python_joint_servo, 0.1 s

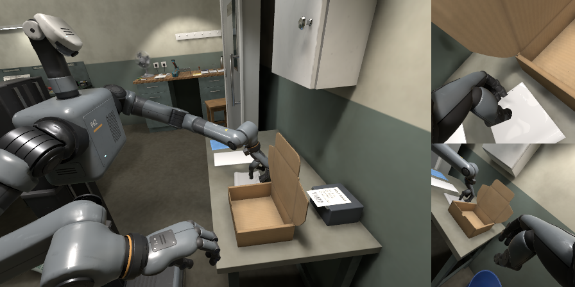R joints -40 53 40 138 84 -50 -15, 420 -399 189, 32 13 -94, 87 36 34, 28, tips 16 25 124, 26 69 125, 6 69 124, -15 70 121. L joints 58 21 -57 66 47 -74 43, 664 31 26, -32 4 -95, -94 15 32, 23, tips 17 -27 123, 25 -67 124, 6 -66 124, -13 -40 66. Torso joints 620. Base. Camera 470 -660 589, 4 88 -47, 99 -9 -8
right.servo_j([-0.703, 0.920, 0.691, 2.410, 1.458, -0.880, -0.259])
right.gripper.move(0.028)
right.move_thumb(0.016, 0.025, 0.124)
right.move_index(0.026, 0.069, 0.125)
right.move_middle(0.006, 0.069, 0.124)
right.move_ring(-0.015, 0.070, 0.121)
left.servo_j([1.016, 0.371, -0.989, 1.159, 0.824, -1.289, 0.744])
left.gripper.move(0.023)
left.move_thumb(0.017, -0.027, 0.123)
left.move_index(0.025, -0.067, 0.124)
left.move_middle(0.006, -0.066, 0.124)
left.move_ring(-0.013, -0.040, 0.066)
torso.move(0.620)
base.move(0.000, 0.000, 0.000)

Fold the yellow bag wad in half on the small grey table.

right.servo_j([-0.704, 0.919, 0.692, 2.413, 1.458, -0.880, -0.258])
right.move_thumb(0.016, 0.024, 0.124)
right.move_index(0.025, 0.069, 0.125)
left.servo_j([0.976, 0.454, -0.999, 1.323, 0.750, -1.241, 0.794])
left.gripper.move(0.041)
left.move_thumb(0.017, -0.018, 0.123)
left.move_index(0.026, -0.075, 0.125)
left.move_middle(0.006, -0.075, 0.124)
left.move_ring(-0.013, -0.040, 0.067)
